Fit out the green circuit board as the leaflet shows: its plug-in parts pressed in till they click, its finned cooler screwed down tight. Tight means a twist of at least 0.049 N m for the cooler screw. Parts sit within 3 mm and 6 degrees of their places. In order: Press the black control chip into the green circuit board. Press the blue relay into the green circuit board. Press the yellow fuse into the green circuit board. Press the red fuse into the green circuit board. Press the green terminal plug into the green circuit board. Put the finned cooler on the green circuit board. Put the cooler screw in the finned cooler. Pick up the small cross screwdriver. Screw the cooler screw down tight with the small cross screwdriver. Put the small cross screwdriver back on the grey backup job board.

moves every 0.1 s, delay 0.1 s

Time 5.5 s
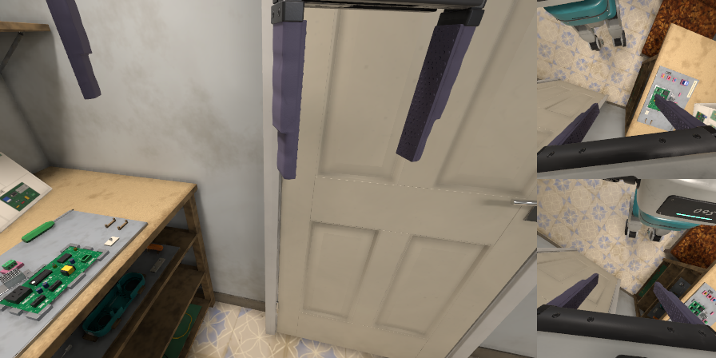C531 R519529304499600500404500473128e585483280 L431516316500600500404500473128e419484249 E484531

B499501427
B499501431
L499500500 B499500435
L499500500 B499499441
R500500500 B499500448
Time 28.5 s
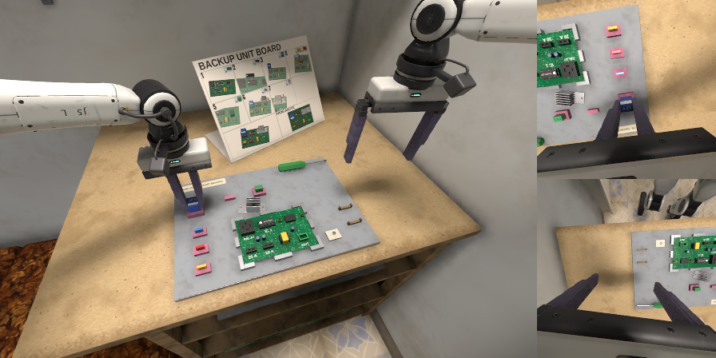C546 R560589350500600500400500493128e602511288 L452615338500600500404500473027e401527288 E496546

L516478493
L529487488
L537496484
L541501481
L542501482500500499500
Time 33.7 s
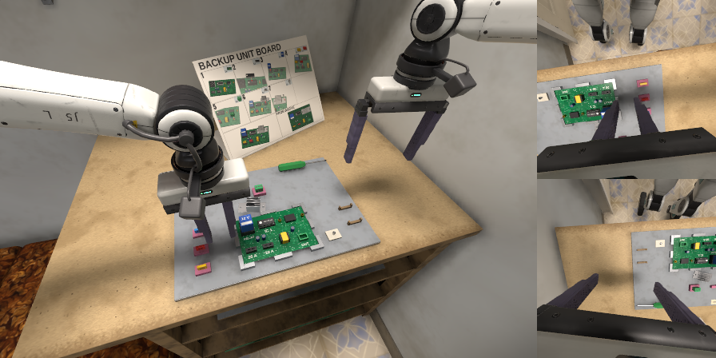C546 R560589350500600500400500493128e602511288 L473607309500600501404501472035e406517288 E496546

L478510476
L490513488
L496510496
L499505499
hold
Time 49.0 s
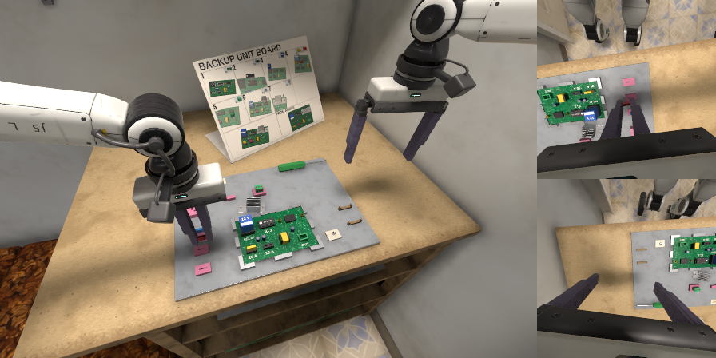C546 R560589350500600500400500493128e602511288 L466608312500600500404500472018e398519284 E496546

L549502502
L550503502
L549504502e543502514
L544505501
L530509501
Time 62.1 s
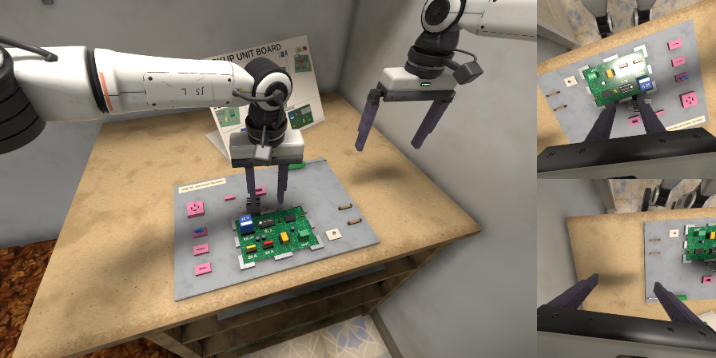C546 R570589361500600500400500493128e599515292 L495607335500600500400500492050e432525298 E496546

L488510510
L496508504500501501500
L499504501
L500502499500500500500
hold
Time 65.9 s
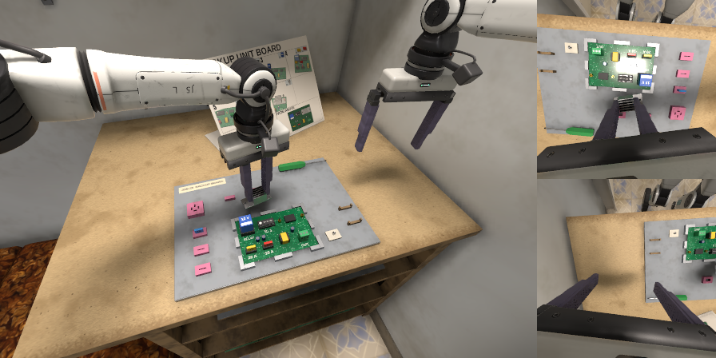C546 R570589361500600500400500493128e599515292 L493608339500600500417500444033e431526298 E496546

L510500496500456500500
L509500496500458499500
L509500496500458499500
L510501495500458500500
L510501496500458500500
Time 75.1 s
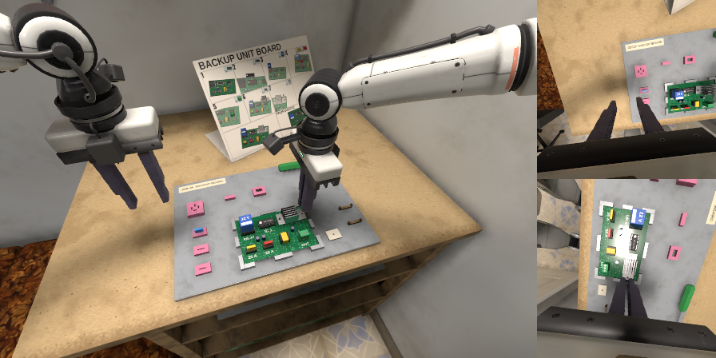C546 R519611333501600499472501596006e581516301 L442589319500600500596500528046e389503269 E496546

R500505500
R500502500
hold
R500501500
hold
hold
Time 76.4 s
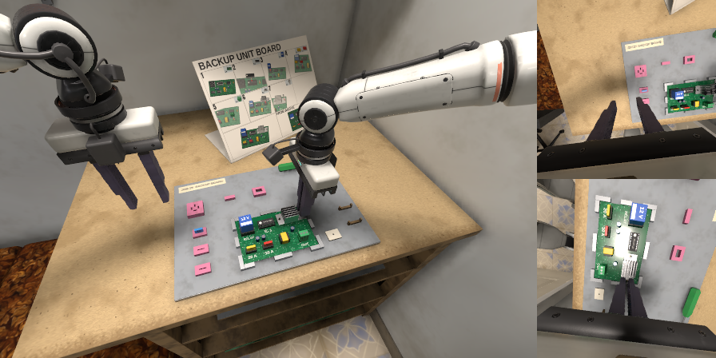C546 R519616333500600500472500596006e580519302 L442589319500600500596500528046e389503269 E496546

R500502500
hold
hold
R500502500
R500504500
hold
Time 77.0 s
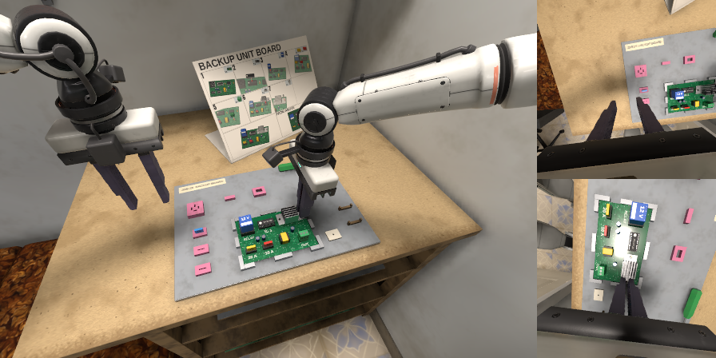C546 R519617333500600500472500596006e580519302 L442589319500600500596500528046e389503269 E496546

hold
R500501501500501500513
hold
hold
hold
R500499500
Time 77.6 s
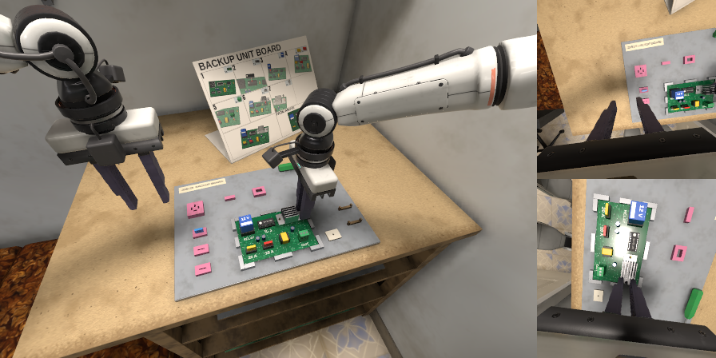C546 R519618333500600500473500596019e580519302 L442589319500600500596500528046e389503269 E496546

R500491499
R500482500
R500474500
R500469500
R500471500
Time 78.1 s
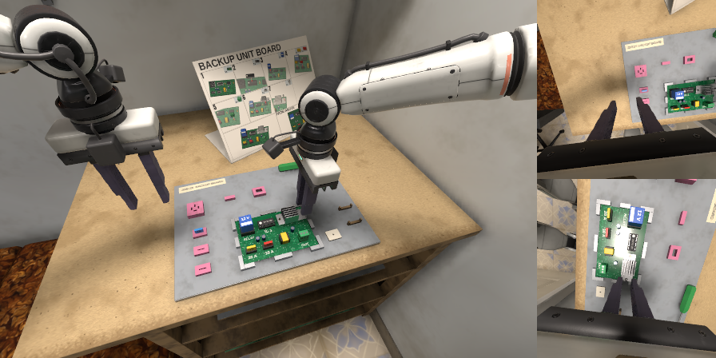C546 R519611333500600500473500596019e581516301 L442589319500600500596500528046e389503269 E496546

R500479500
R500490500500500500500
R500497500
hold
hold
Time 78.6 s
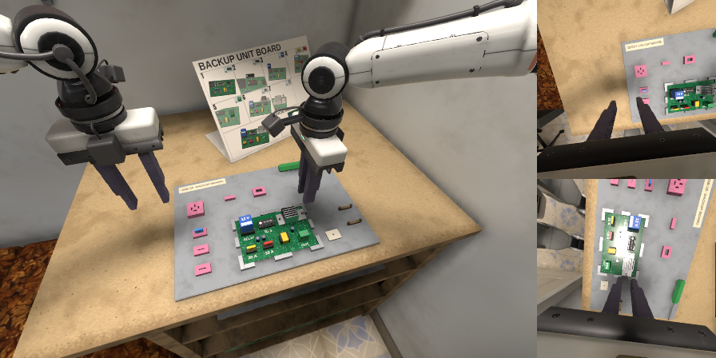C546 R519601333500600500473500596019e582512299 L442589319500600500596500528046e389503269 E496546

B501500503
B502500510
B503500514
B503500510
hold
hold
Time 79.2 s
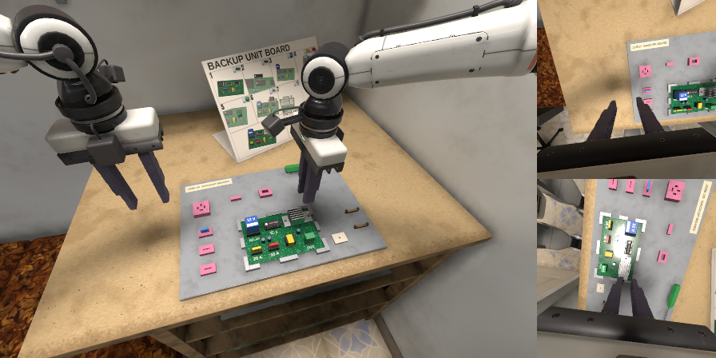C546 R519601333500600500473500596019e583512299 L442589319500600500596500528046e389503269 E496546

hold
hold
hold
R502502511500501500521
R503504524
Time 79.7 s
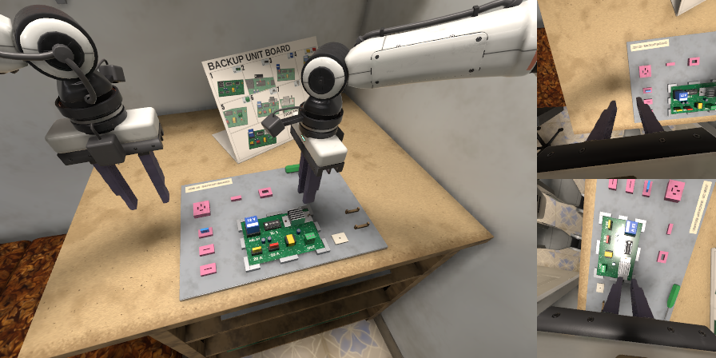C546 R519602333500600500473500596019e582512299 L442589319500600500596500528046e389503269 E496546

R504507537500502500500
R506509546500502500500
R507509551500503500500
R506509551501503500500e471520511
R505508546501502500500e468519509
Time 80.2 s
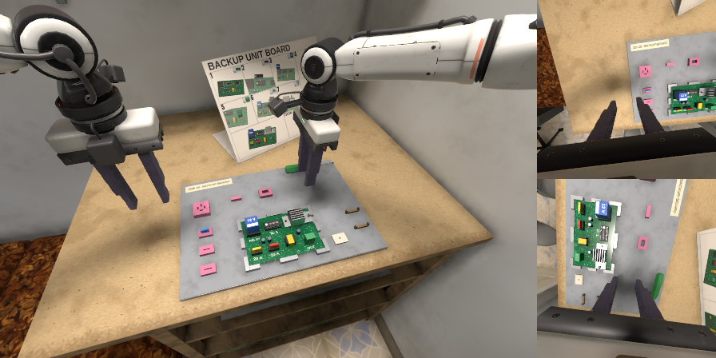C546 R522605354500600499477501597040e575521304 L442589319500600500596500528046e389503269 E496546

R505507541501502500500e467522507
R504508535e465524505
R503511525502501500500e470521503
R501512516e477516500 Le500500500
R500507508e489509501
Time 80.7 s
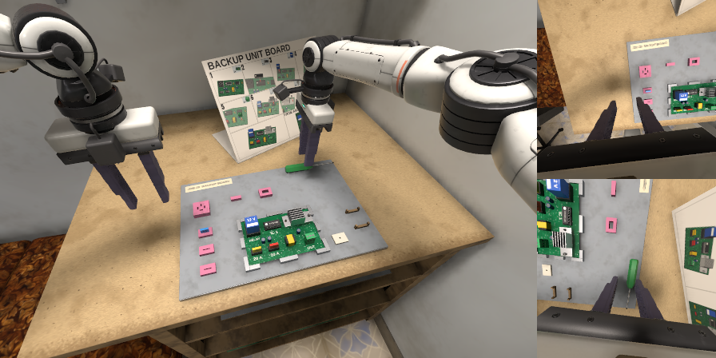C546 R525609374499600499480501598040e556532307 L442588319500600500596500528046e389503269 E496546

R500503502
hold
R500500501
hold
hold
R500501500
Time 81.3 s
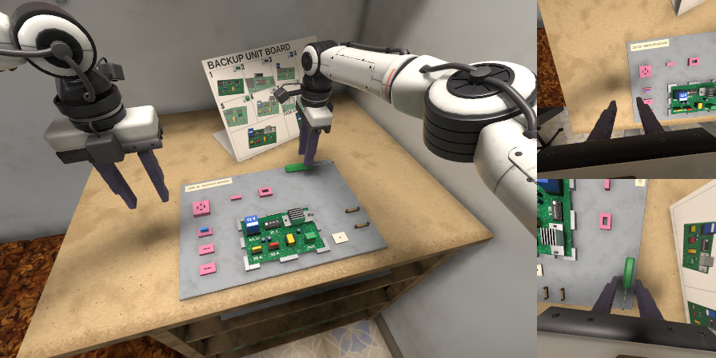C546 R525612376500600500480500598040e554535307 L442588319500600500596500528046e389503269 E496546

hold
hold
R499509501499499500500
R498518502499498500500
R498521502
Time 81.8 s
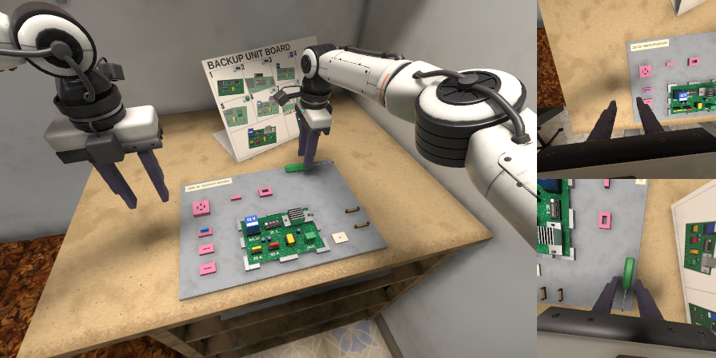C546 R525615376500600499479501598040e552537307 L442588319500600500596500528046e389503269 E496546

R500518501
R500512500
R500506501
hold
hold
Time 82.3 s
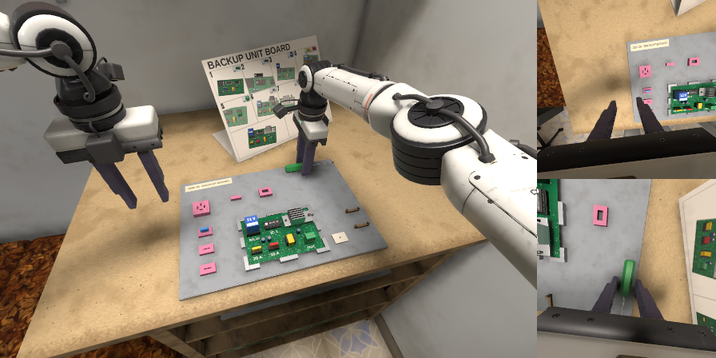C546 R524622377500600499479501598040e547544306 L442588319500600500596500528046e389503269 E496546

R501500500501500500460
hold
hold
R499500500
hold
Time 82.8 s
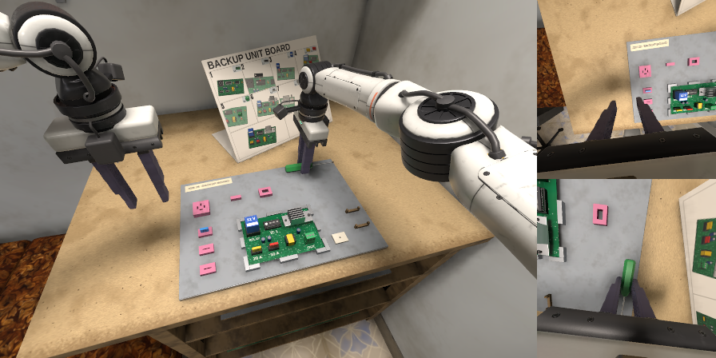C546 R525622377500600500479500598023e550543307 L442588319500600500596500528046e389503269 E496546

hold
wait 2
R500489500 L503499503501509502497
R499476500 L506498506503520504500
R498463498499501501500 L510496509505530507500
R495458492498501504500 L513495510505537509500e515492510
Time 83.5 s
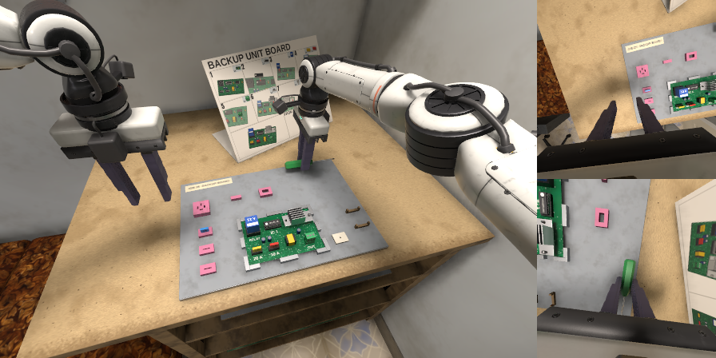C546 R524617377500600500478499598022e551539307 L444588320497600502599502514046e391503270 E496546

R487466483498502511500 L513495511505537509500e515492509
R480478475498503517500 L513496510505534507500e510495506
R474483468497503522500e554486494 L513496510505534507500
R468480462495504526500 L514495512506538508500
R465478457495505528500 L516494513506541509500
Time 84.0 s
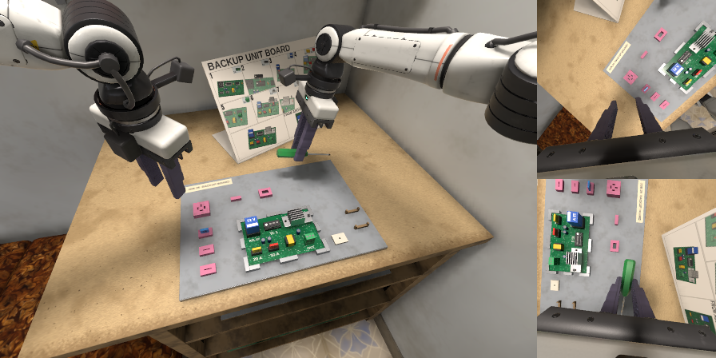C546 R516601367477597498483498598022e572527305 L450586326488598518584519449043e398500275 E496546

R465477457495505529500 L518493514506543510500
R468479461495505527500 L518494514507543509500e501499500
R475483470496504522500 L519494514508543505500e491502495
R483488480497502515500 L520493513508543501500e481510493
R491495491 L522493512509543496500e473518490
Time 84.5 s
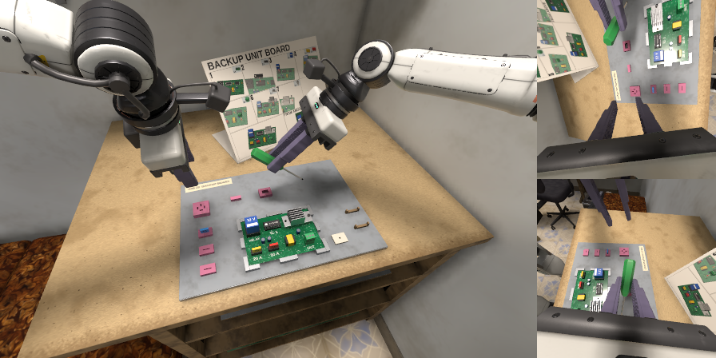C546 R499590346434575496493499600022e597532297 L460582334496592538518538409043e398500275 E496546

R497501498499500502500 L524494511509543493500e470523488
R499502500 L523494509509542492500e473527490
R499501500 L522492508509542493500
L521492507509541493500e484537501
L521493507509540493500e491549509
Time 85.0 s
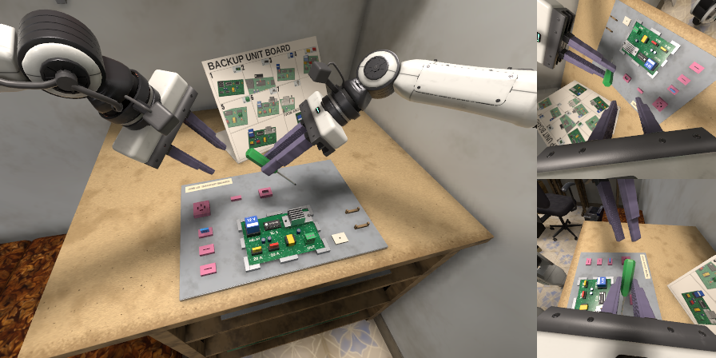C546 R496589343430571495493500600022e599534296 L473579339539583539454555430043e385513271 E496546

L520494506509540493500e501551515
Re501498499 L518494504509539493500e511541519
L516494502507533494500e516524518
L511496501506525496500
L507499501504514498500
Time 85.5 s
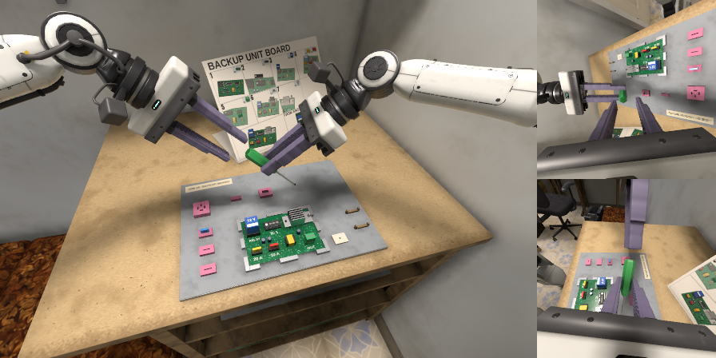C546 R496588343430571495493500600022e599533296 L483574342568572511430569484043e387534279 E496546

hold
L501501500
hold
L500501500
L500501500
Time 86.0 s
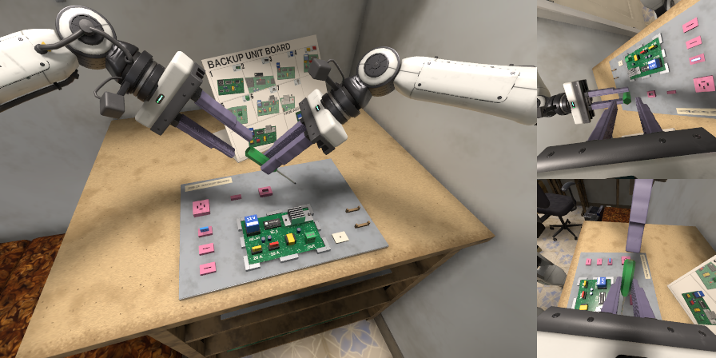C546 R496588343430571495493500600022e599533296 L485574342571571505430571495043e390535281 E496546

hold
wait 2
L506506500500501500500
L511512501
L515517502
L517517501
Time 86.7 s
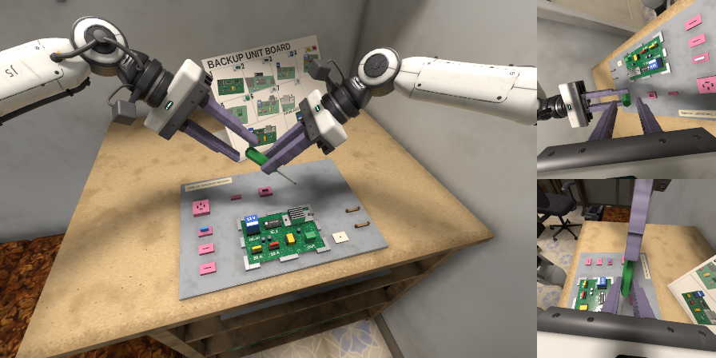C546 R496588343430571495493500600022e599533296 L488577343571571505429571495043e391537283 E496546

L515514501
L511511500
L507506500
L503503500
hold
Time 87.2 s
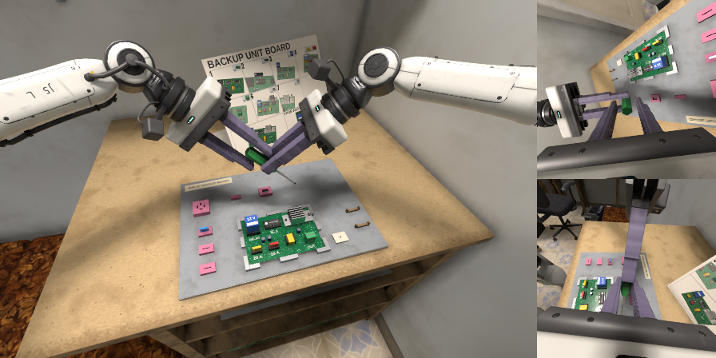C546 R496588343430571495493500600022e599533296 L495583343571571505430571495043e395540285 E496546

L500501500
L500500500500500500460
L500500500500500500460
L500500500500500500460
hold
L500500500500500500474
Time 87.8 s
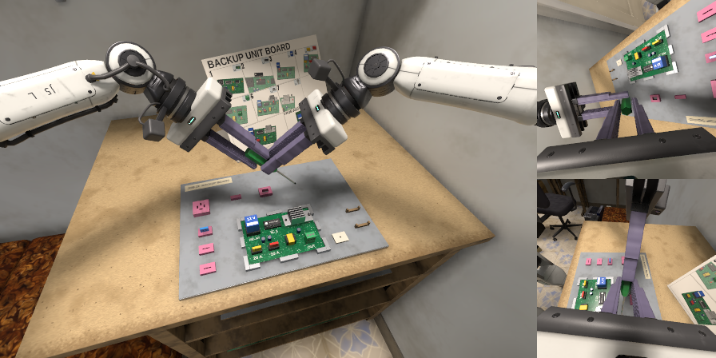C546 R496588343430571495493500600022e599533296 L495584343571571505430571495020e395540286 E496546

hold
hold
hold
hold
hold
R500500500500500500521
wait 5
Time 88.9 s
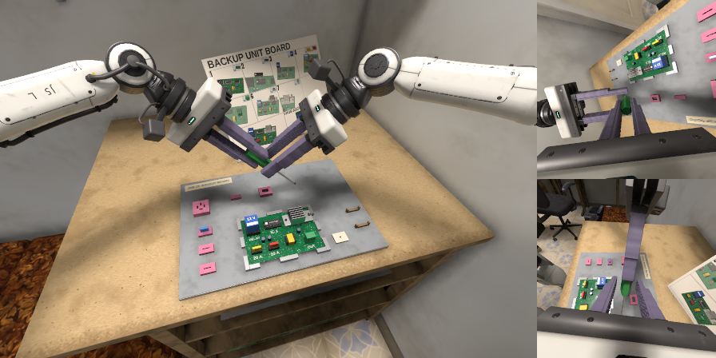C546 R496588343430571495493500600043e599533296 L495584343571571505430571495020e395540286 E496546

R504496500
R511489501
R522484503500500498500
R533484505501500495500
R543490509501500491500 L502500500498495500500
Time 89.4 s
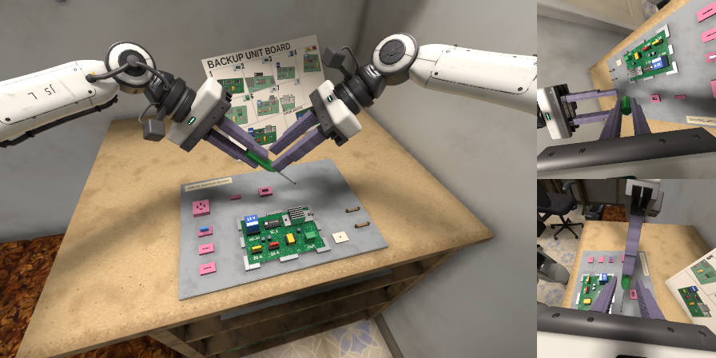C546 R503583344431572495493500600043e601532294 L495584343571571505430571495020e395540286 E496546

R550499513501500486500e505485494 L504499501496485502500
R548505514501500485500e500486497 L506499502496476503500e494474496
R541506512501500486500e498489499 L507499501495472504500e498464496
R537506510500500487500e498491499 L506499501494470504500
R535504510500500488500 L506499501493469504500
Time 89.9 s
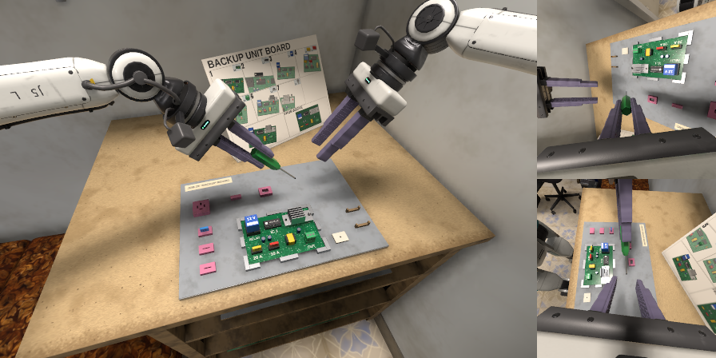C546 R528583351450587497494500600043e605525291 L497584344562575524434566464020e394530284 E496546

R534505509501499489500 L506500500493468503500
R533504510501500489500 L506500499493467503500
R536504510501500488500 L506499498492466504500
R542505512501500486500 L506499498491461505500
R547505514501500485500e494492502 L506500497491455506500
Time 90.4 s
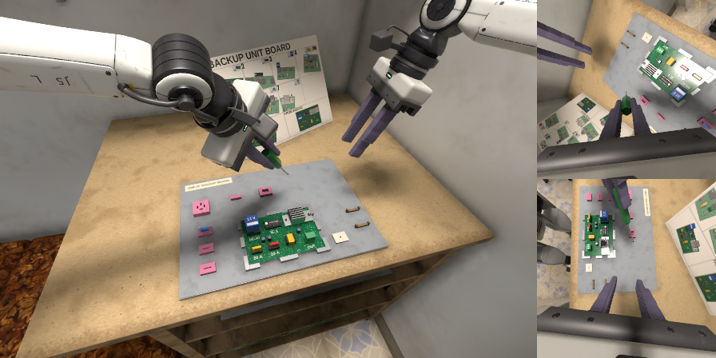C546 R548585356470595498493500600043e604522291 L501583343533584544466554423020e408511287 E496546

R550505514501500484500e493491502 L507499495490451506500
R550505514502500483500 L507499493490450506500
R541503512501500486500 L509499491491450502500e565497501
R528502508501500490500 L512498491493449497500e554503498
R514501504 L513498491495449492500
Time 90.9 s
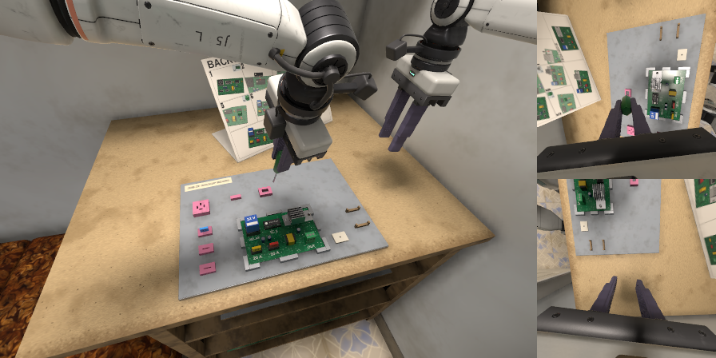C546 R572587363497600499493500600043e600519293 L505583340486593535543537418020e443503290 E496546

R504500501 L514499491497450489500
R500500500500500499500 L516499491498450488500
L517499491498450488500
L518498492499450488500e510514503
L518498492498450488500e504515505
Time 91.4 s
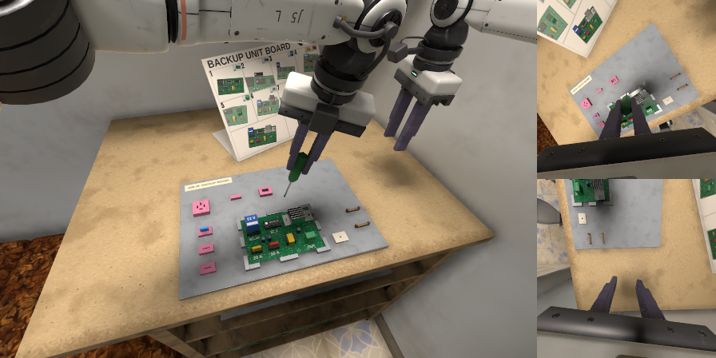C546 R574587364500600500493500600043e600519293 L514582335483598512598518491020e459508290 E496546

L517499493498450488500
L517499494498453488500
L514501495498465491500
L508503497499478495500
L504503499500489498500
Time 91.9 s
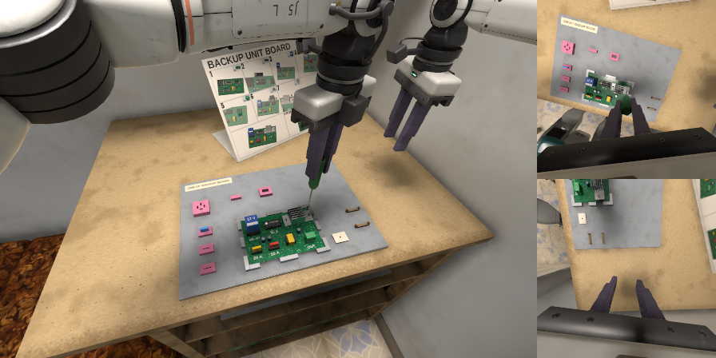C546 R574588364500600500493500600043e600519293 L522582331499600500576501565020e460513291 E496546

L501502500
hold
L500501500
L500501500
hold
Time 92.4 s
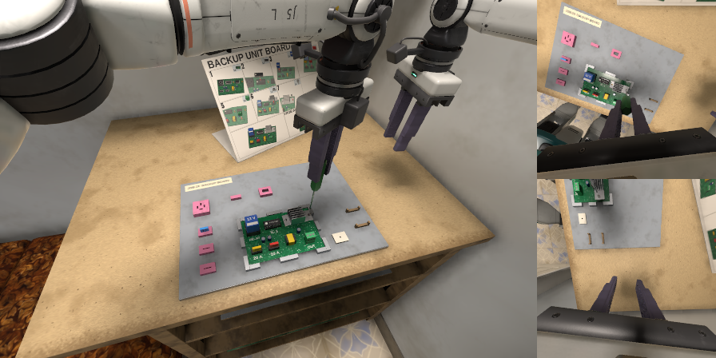C546 R574588364500600500493500600043e600519293 L523583331500600500572500569020e459513292 E496546

hold
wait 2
L500505500499499499500
L499509500
L499509500
L500508500
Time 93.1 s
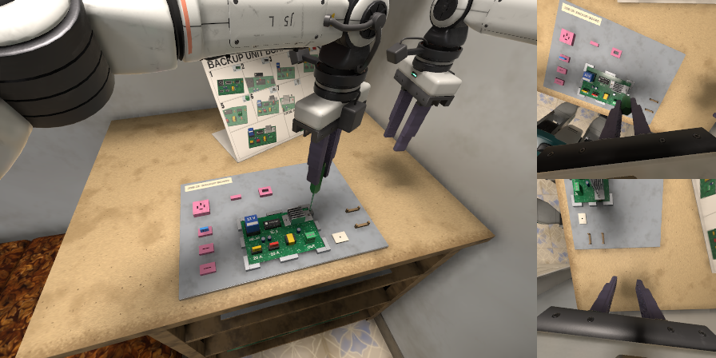C546 R574588364500600500493500600043e600519293 L523585331500600500572500570020e458514292 E496546

L500507500
L500506500
hold
hold
hold
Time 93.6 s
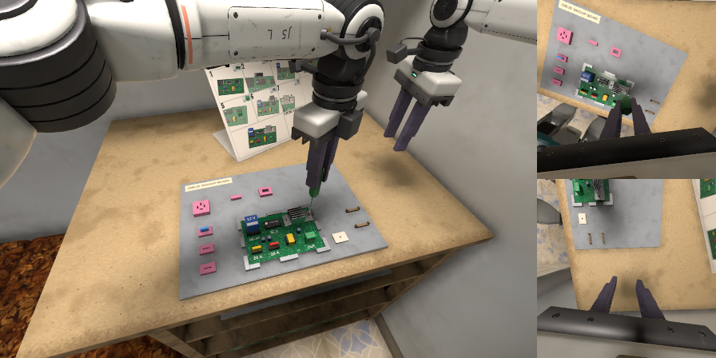C546 R574588364500600500493500600043e600519293 L523588331501600500572500570020e458515293 E496546

L500502500500524500500
L501502499500548500500
L501502499500557500500
L501502500500558499500
L500502500500558499500
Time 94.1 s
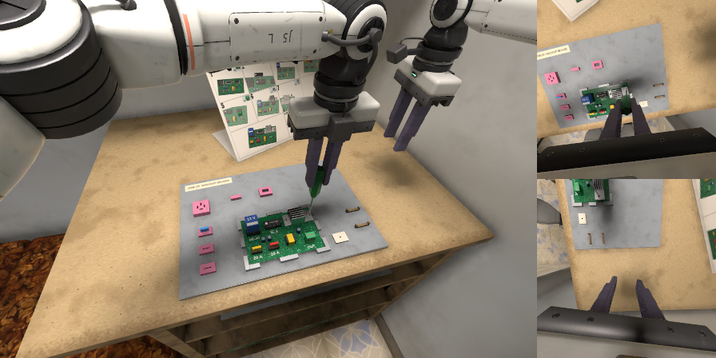C546 R574588364500600500493500600043e600519293 L523588331500600500600500509020e458517293 E496546

L501502500500558499500
L501502500500558499500
L501502500500558499500
L501502499500558499500
L501502499500558499500
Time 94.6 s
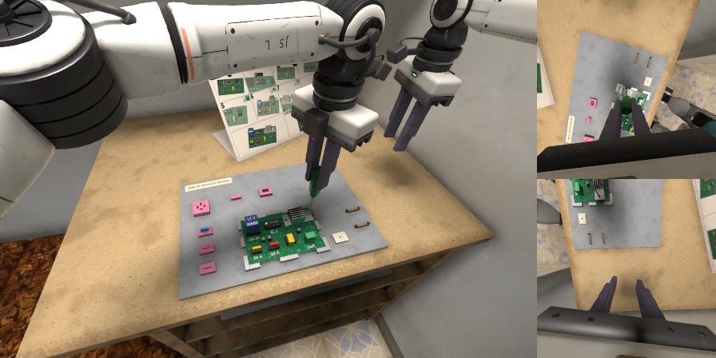C546 R574588364500600500493500600043e600519293 L523588331500600500554500416020e457520295 E496546

L501502499499558500500
L501502500499558500500
L501502499499558499500
L501502499499558499500
L501502499499558499500
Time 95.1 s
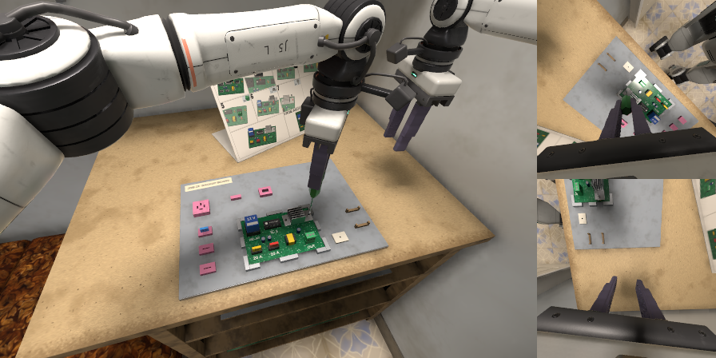C546 R574588364500600500493500600043e600519293 L523588331500600500450500413020e457523295 E496546

L501502499499558499500
L501502499499558499500
L501502498500558500500
L501502498500558500500
L501502499499555500500
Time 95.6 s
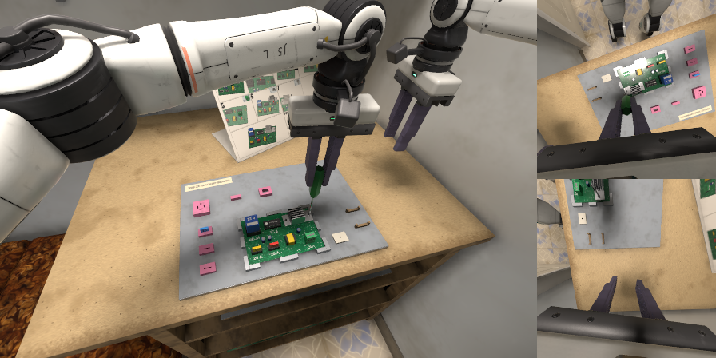C546 R574588364500600500493500600043e600519293 L523588331500600501400500505020e456525296 E496546

L501502499498534500500
L501502499499512500500
hold
hold
L500501499
L500500500
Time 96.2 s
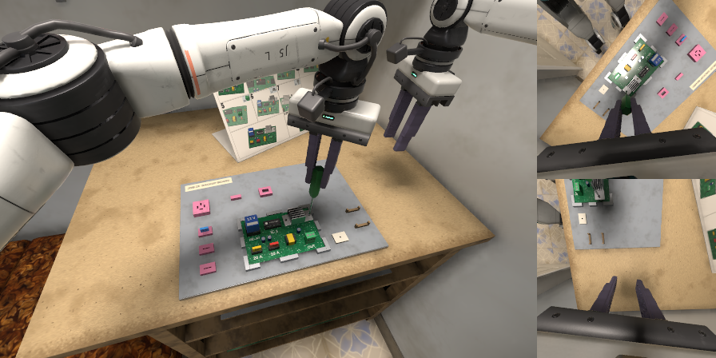C546 R574588364500600500493500600043e600519293 L523588331500600500410500544020e457526296 E496546

L500498500499498499500
L500497500499495500500
L500497500500486500500
L500499500500474500500
L500500500500460500500
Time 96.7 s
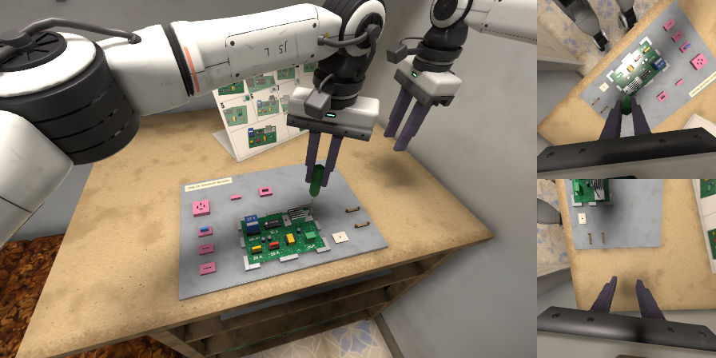C546 R574588364500600500493500600043e600519293 L523587331500600500404500529020e457526296 E496546

L499500500500448500500
L499499500500443500500e499492499
L500499500500442500500
L500500500499441500500
L500500500499441500500
